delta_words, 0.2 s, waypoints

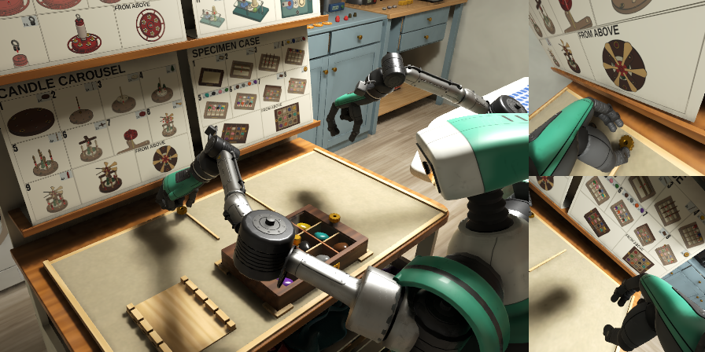R 215 526 1135, -1 100 0, -72 -1 69, 38, tips 15 20 124, 24 73 125, 7 73 125, -10 40 66, -22 40 59. L -212 666 1005, -8 96 28, 99 4 15, 32, tips 15 -23 125, 24 -70 125, 7 -71 126, -10 -40 66, -21 -39 60. Base. Camera 709, 0 50 87, 100 -1 0

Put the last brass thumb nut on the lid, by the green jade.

R right 0 close 1t500500500i500501500m499500500r500500500l501500499 L right 3 down 3 away 1 tipaway 1 cw 1 tipleft 1 open 1t500500500m500500500r500500500l500500499 B500500500
